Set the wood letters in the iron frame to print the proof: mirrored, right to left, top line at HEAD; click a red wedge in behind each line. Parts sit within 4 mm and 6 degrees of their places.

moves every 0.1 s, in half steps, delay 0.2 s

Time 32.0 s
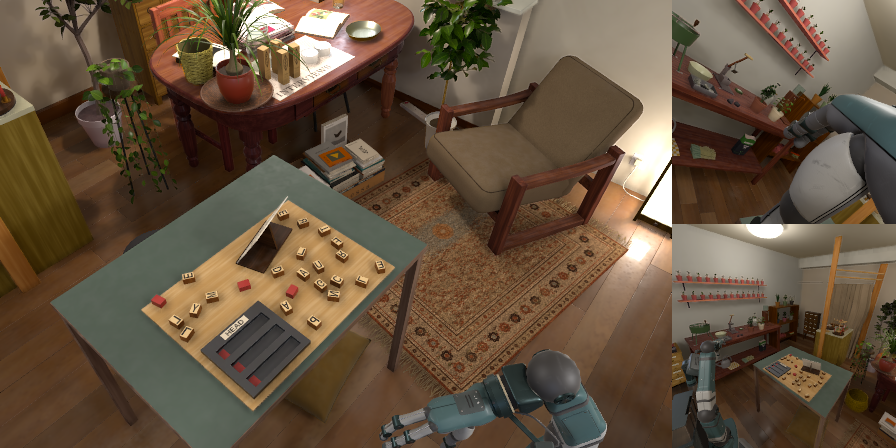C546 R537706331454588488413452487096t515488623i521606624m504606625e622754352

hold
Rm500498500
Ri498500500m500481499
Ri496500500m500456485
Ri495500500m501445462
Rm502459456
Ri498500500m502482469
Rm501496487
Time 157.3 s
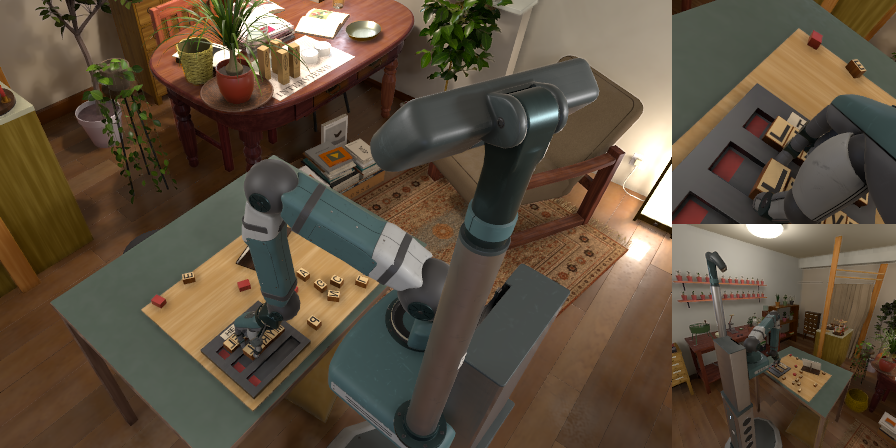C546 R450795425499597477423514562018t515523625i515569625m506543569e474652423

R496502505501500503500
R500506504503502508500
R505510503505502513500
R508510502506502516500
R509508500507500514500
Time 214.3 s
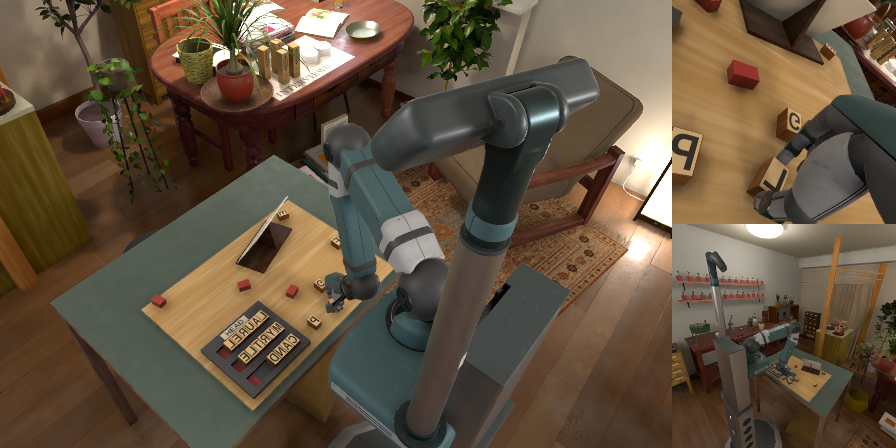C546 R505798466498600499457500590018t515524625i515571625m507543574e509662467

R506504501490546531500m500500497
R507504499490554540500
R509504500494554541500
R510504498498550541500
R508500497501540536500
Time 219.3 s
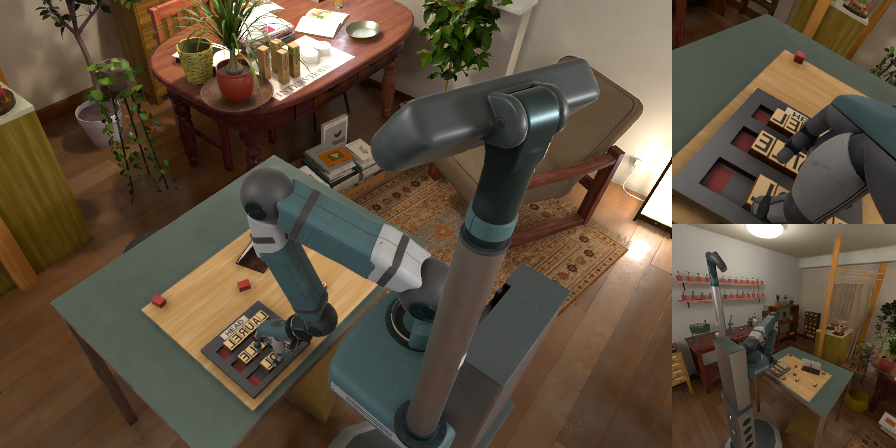C546 R463788417481596479424500565023t515520624i515573625m507544571e472655422

B504500500
B515500500
B526500500
B528500499
Rm500500501 B518500499
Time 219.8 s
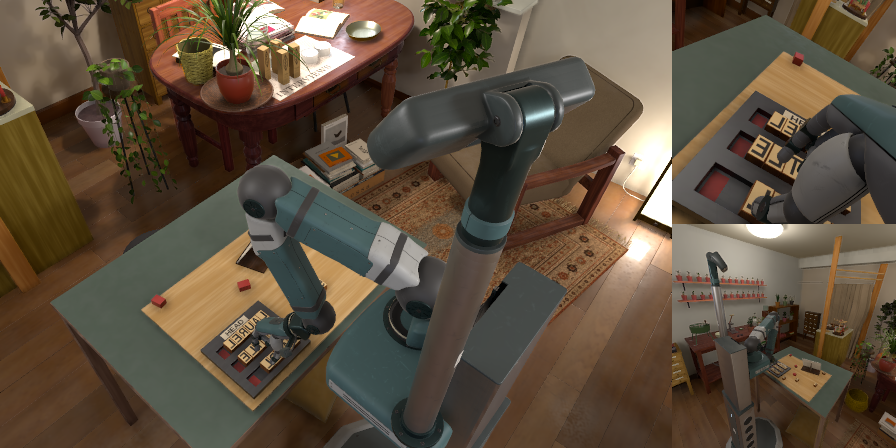C546 R461788419481596479424499565024t515520624i515574625m507543574e470655423

hold
hold
hold
hold
hold
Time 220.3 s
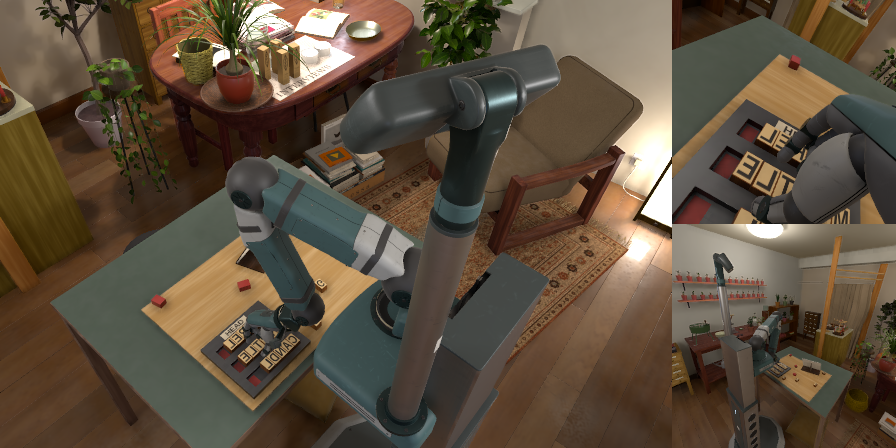C546 R456788424481596479424500565024t515520624i515574625m507543574e464654428

hold
hold
hold
R509500533501508498500t500502500i500499500
R519500567503518495500t500504500i500498500m500500499
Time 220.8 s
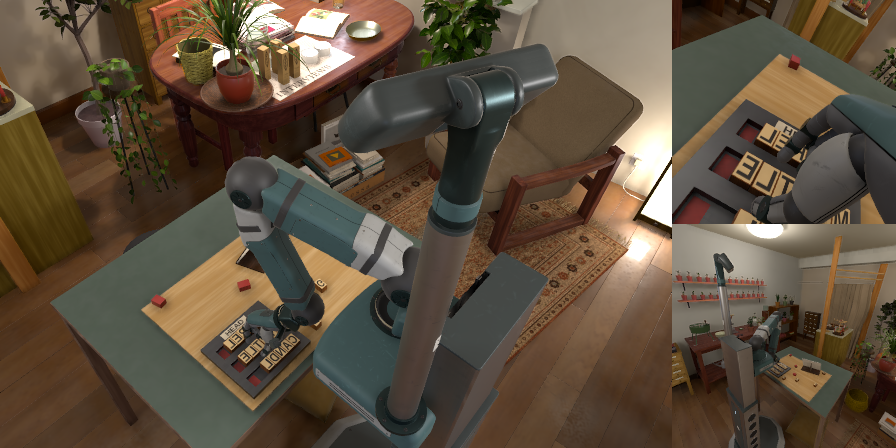C546 R456788424481596479424500565024t515520624i515574625m507543574e464655428

R529498598502526492500t500505499i500497500m500500497
R534498616501530489500t500502500i500499500m500501500
R535500623501530489500t500503500i500497500m500500499
R536500625501528489500t500498500i500499500m500500502
R539500627501526489500t500498500
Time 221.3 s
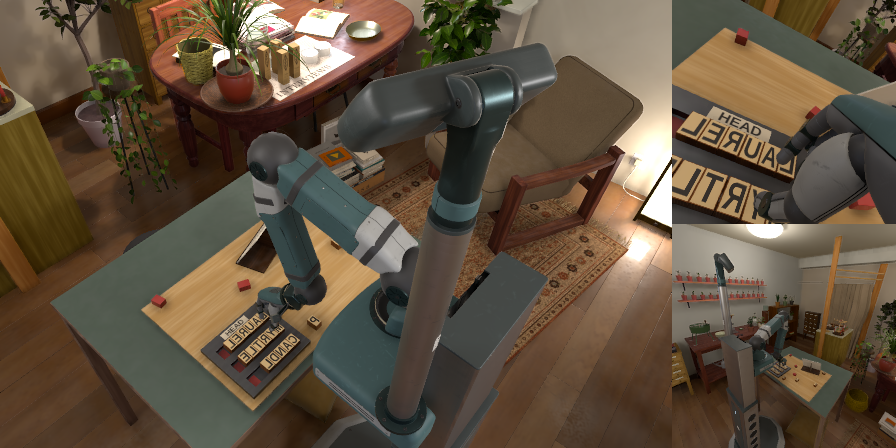C546 R461788445484597483439504579019t515524624i515572625m507544573e473651443

R540498630501524489500i500501500
R539498627499522488500
R539498627498520490500
R539498627498518490500
R539500627496516489500
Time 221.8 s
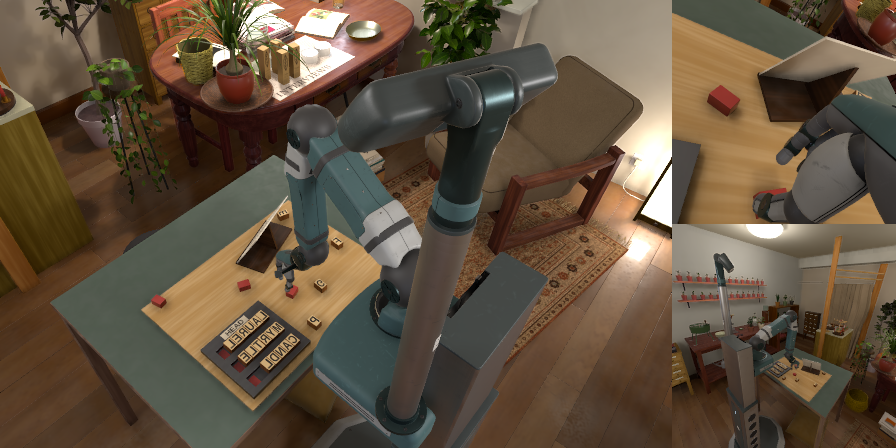C546 R470788478490598485459510591020t515522624i515572625m507543574e491646459

R539500627496514489500
R539498627497512492500
R539498627497510492500
R537500626495508491500
R535500627495506491500
